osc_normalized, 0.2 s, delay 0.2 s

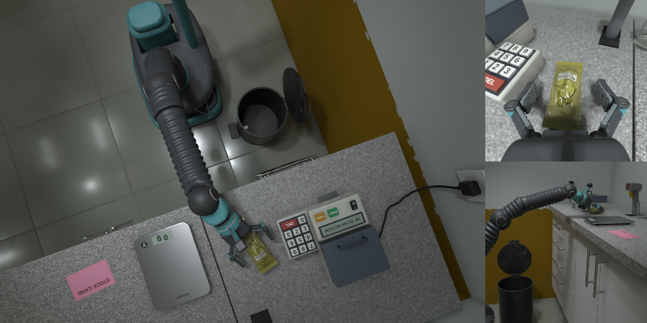R 848 127 894, 82 35 -45, 39 -92 0, 96. Camera 634 150 1733, -5 3 -100, 34 94 1

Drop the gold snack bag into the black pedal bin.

[0.004, 0.001, -0.001, 0.000, 0.000, 0.000, -0.37]
